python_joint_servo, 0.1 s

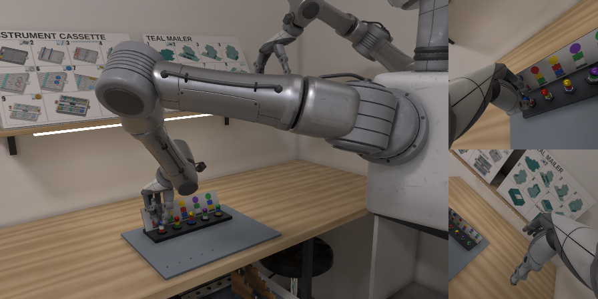R joints 102 65 -56 106 -95 97 -117, 544 -139 452, 0 0 -100, 100 0 0, 104, tips 9 -10 133, 25 112 135, 7 113 135, -11 113 131. L joints 93 61 -124 114 30 -43 109, 660 238 62, -1 1 -100, -100 1 1, 6, tips 17 -38 134, 25 -60 135, 6 -61 135, -11 -46 61. Torso joints 745. Base. Camera -158 824 497, 67 -70 -23, -73 -69 -2
right.servo_j([1.781, 1.135, -0.980, 1.848, -1.657, 1.687, -2.040])
right.gripper.move(0.104)
right.move_thumb(0.009, -0.010, 0.133)
right.move_index(0.025, 0.112, 0.135)
right.move_middle(0.007, 0.113, 0.135)
right.move_ring(-0.011, 0.113, 0.131)
left.servo_j([1.618, 1.070, -2.173, 1.986, 0.520, -0.743, 1.895])
left.gripper.move(0.006)
left.move_thumb(0.017, -0.038, 0.134)
left.move_index(0.025, -0.060, 0.135)
left.move_middle(0.006, -0.061, 0.135)
left.move_ring(-0.011, -0.046, 0.061)
torso.move(0.745)
base.move(0.000, 0.000, 0.000)

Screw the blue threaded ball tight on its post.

right.servo_j([1.781, 1.134, -0.981, 1.847, -1.658, 1.687, -2.041])
left.servo_j([1.621, 1.124, -2.224, 1.887, 0.436, -0.324, 1.551])
left.gripper.move(0.000)
left.move_thumb(0.016, -0.047, 0.131)
left.move_index(0.025, -0.057, 0.134)
left.move_middle(0.006, -0.057, 0.133)
left.move_ring(-0.011, -0.046, 0.060)
